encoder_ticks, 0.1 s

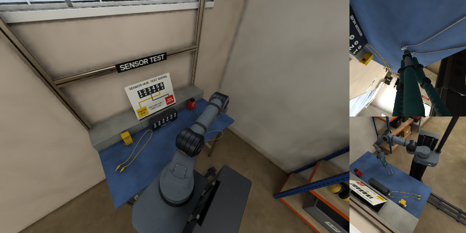R joints 75 15 75 71 2 84 -91, 226 -446 82, 42 51 -75, -49 -57 -66, 20. Torso joints 916. Base. Camera -11 105 890, 42 -54 -73, -79 -61 0
2900,2219,2897,2859,2075,3001,1014,20,916,0,0,2048

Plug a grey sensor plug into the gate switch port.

2904,2230,2956,2836,2125,2980,1003,20,916,0,0,2048
